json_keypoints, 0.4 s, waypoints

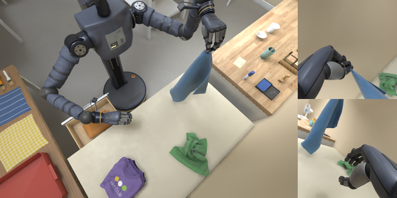R 524 -235 1002, 32 57 -75, 54 54 64, 44, tips 15 17 124, 21 76 125, 4 77 126, -12 77 121, -27 79 109. L 616 186 1365, 54 -25 -81, -73 34 -59, 0, tips 13 -50 122, 22 -51 126, 3 -46 123, -13 -47 122, -28 -49 110. Base. Camera 780 -290 1839, -29 26 -92, 63 77 2
{"right": {"points": [485.5, -304.3, 1092.5, 507.0, -252.6, 981.6, 541.5, -218.1, 1022.8], "thumb": [15.4, 17.4, 124.3], "index": [20.9, 76.1, 125.1], "middle": [4.0, 76.5, 125.5], "ring": [-12.4, 76.9, 121.5], "little": [-27.2, 78.9, 109.4]}, "left": {"points": [551.2, 215.9, 1461.8, 608.4, 189.1, 1359.2, 623.0, 182.3, 1371.1], "thumb": [13.0, -50.0, 122.1], "index": [22.3, -51.4, 125.9], "middle": [2.8, -45.6, 123.2], "ring": [-12.7, -46.8, 121.9], "little": [-27.6, -48.5, 109.5]}, "base": [0.0, 0.0, 0.000]}

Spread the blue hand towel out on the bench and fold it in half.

{"right": {"thumb": [15.5, 17.1, 124.3], "index": [20.9, 75.9, 125.9], "middle": [4.1, 76.7, 125.6], "ring": [-12.4, 76.7, 121.5], "little": [-27.2, 78.8, 109.4]}, "left": {"points": [551.4, 216.2, 1461.7, 608.5, 189.3, 1359.2, 623.1, 182.4, 1371.1], "thumb": [19.6, -78.4, 105.3], "index": [18.8, -30.0, 115.3], "middle": [4.9, -39.0, 119.2], "ring": [-12.7, -47.1, 121.9]}}
